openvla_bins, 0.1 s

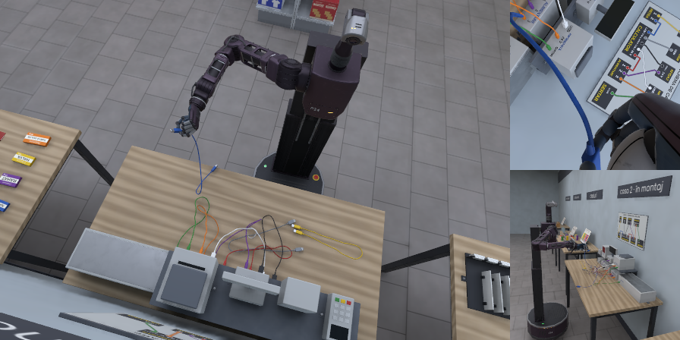R -295 -147 1158, -86 51 -4, 49 80 -35, 5, tips 15 25 92, 16 48 92, 6 38 53, -8 36 47, -18 35 42. Base. Camera 2210, 6 -43 -90

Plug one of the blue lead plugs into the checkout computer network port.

131 120 112 126 120 121 0 128 129 127 128 128 128 128 128 128 128 128 128 128 128 128 128 128 128
